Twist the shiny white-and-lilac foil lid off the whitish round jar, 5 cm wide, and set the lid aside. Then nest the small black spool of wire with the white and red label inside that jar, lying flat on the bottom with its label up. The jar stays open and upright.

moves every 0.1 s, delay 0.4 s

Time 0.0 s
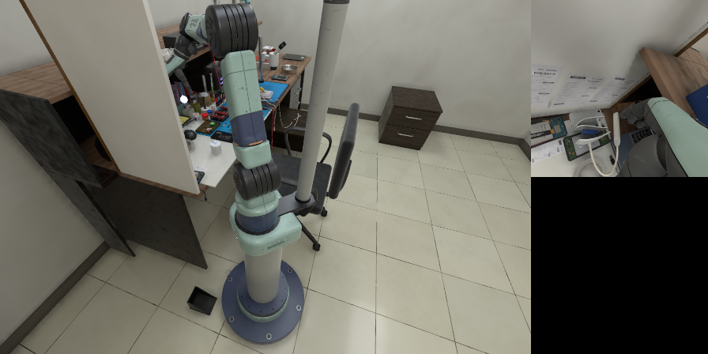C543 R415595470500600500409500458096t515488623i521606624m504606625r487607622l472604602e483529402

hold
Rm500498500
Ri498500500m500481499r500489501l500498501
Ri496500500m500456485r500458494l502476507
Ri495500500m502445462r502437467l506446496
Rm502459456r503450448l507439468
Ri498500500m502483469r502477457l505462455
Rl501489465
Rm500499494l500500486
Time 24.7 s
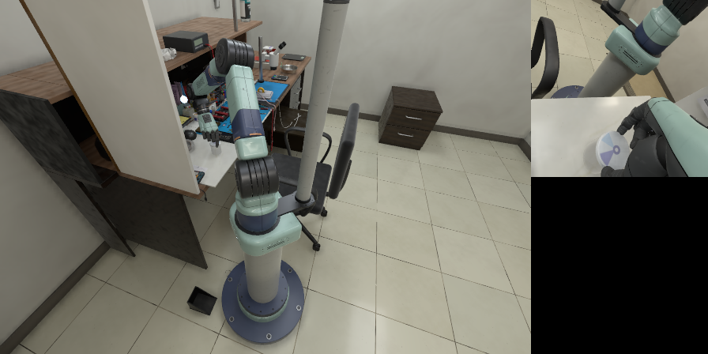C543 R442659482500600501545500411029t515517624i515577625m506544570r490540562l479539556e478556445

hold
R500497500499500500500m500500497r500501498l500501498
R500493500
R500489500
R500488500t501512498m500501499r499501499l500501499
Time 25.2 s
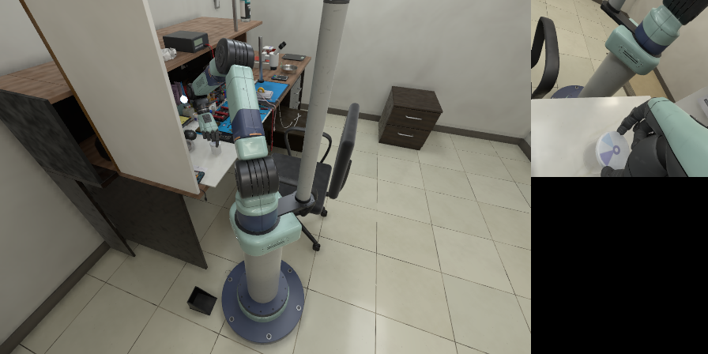C543 R442659482500600501545500411029t515517624i515577625m506544566r490540558l479540553e478556445

R500490501t500510498i501490498l500501500
Rt500511498i501489498r499502499
Rt500512498i501488498
Rt501512498
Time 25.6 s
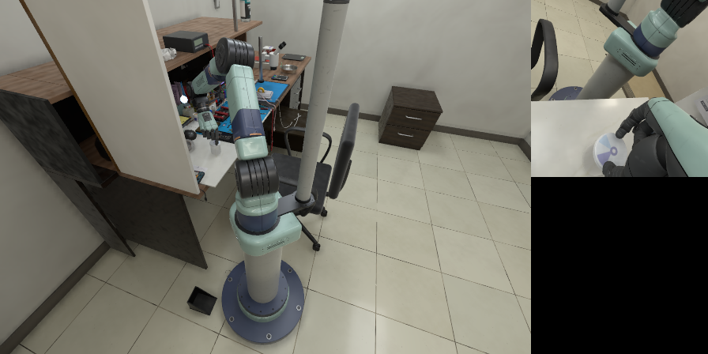C543 R442657482500600500545500411020t515522624i516571625m506544564r490541557l478541551e479555445

Rt501509498i501491498
Rt500505499i500495499
R500501500t500503499i500497499m500500501
R500503500r500500501
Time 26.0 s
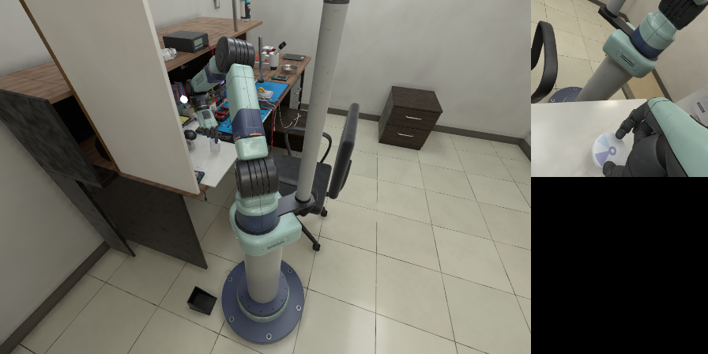C543 R442655482500600500545500411020t515523624i515571625m506545563r490543556l478542551e479554444

R500505500m500500502l501499501
R500506500
R500506500
R500505500r500500501
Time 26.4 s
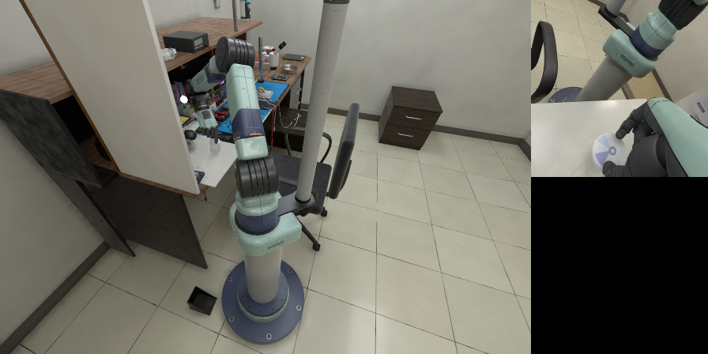C543 R442655482500600500545500411020t516523624i515571625m506545563r490543556l478542551e479554444

R500504500
hold
hold
hold
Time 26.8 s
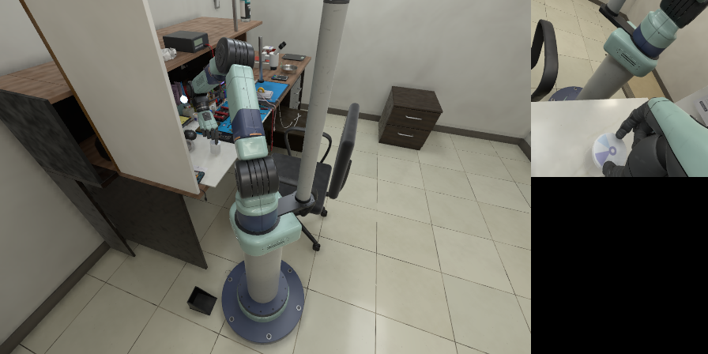C543 R442657482500600500545500411020t515522624i515571625m506545565r490543557l479541552e479555445

R500499500t500503500
Rt500499500i501501500m500499502r500499501l501500502
R500498500t500492501i500508501m500499505r500500503l500499503
R500499500500502500500t500487501i500513501m500500506r500499505l500499506
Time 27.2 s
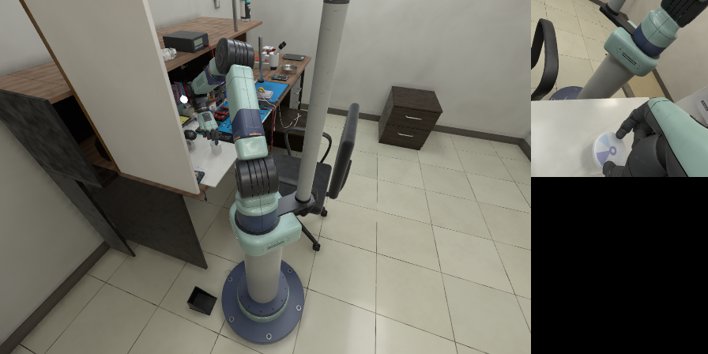C543 R442657482500600500545500411020t515523624i515571625m506545565r490543558l479541552e478556445

R500499500500510500500m500500506r500500504
R500500500500521500500t500493500m500500505l500499504
R500500500500536500500r500500502
R500500500500548500500
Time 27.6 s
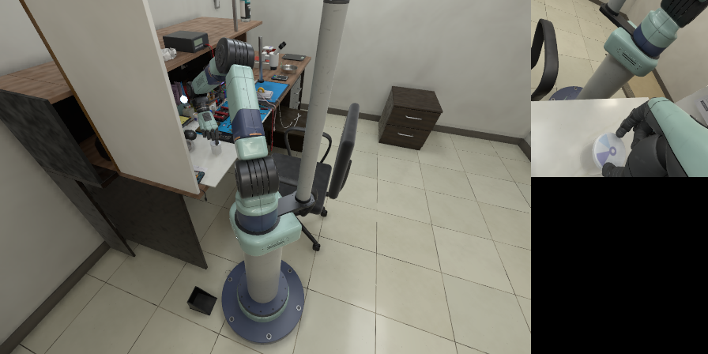C543 R442657482500600500545500411023t515521624i515573625m506544567r490542560l479540554e478555445

R500500500500557500500
R500499500500560501500r500499501
R500500500500561501500
R501499500500562501500
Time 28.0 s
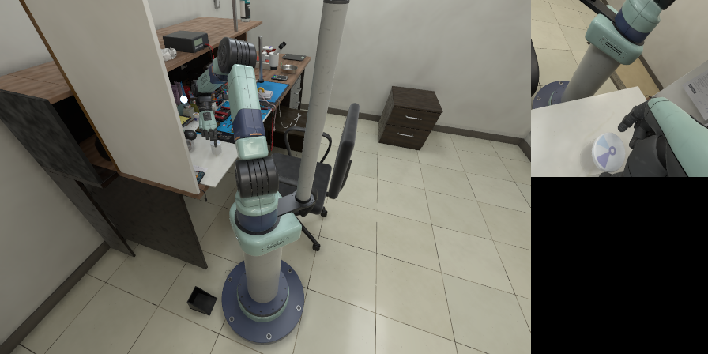C543 R442657482500600500521500402040t515509625i515584626m506544574r490542564l478539559e480555445

R500500500499562500500r500499501
R501500500500562500500
R500500500500562500500
R501500500500562500500
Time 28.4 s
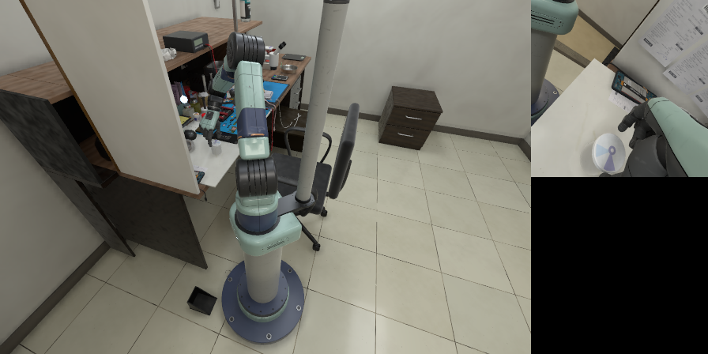C543 R442657482500600500456500410040t515509625i515584626m506544574r490541565l478539560e487551442

R501500500500562500500
R501500499501561500500
R501500499501561500500
R501500499501560500500
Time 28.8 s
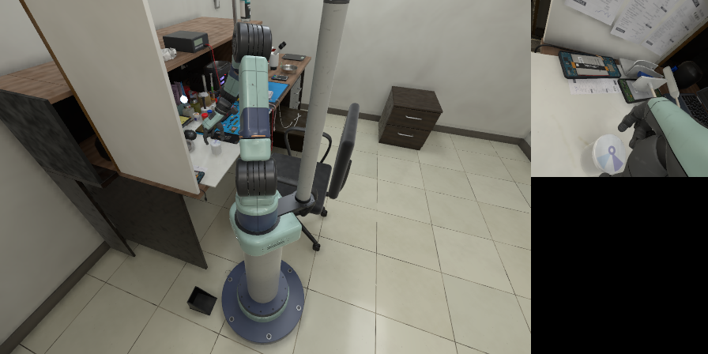C543 R442657482500600499412500452040t515509625i515584626m506544574r490540566l478539560e493543433

R501500499500552500500
R501500499500541499500
R500500499500525499500
hold
